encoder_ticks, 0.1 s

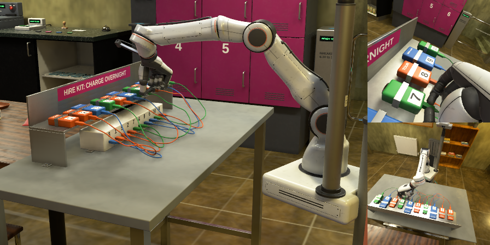R joints -29 35 63 -68 96 82, 741 219 946, 20 8 -98, 33 -94 -1, 0, tips 22 54 153, 26 81 156, 9 64 89, -14 60 80, -31 60 73. Torso joints 360. Base. Camera -797 1453 1401, 70 -66 -28, -68 -73 0
1714,2449,2762,1277,3136,2979,0,22,54,153,26,81,156,9,64,89,-14,60,80,-31,60,73,360,0,0,2048

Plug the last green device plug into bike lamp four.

1722,2453,2751,1297,3130,2977,0,28,76,141,31,58,142,9,64,89,-14,60,79,-31,60,73,360,0,0,2048
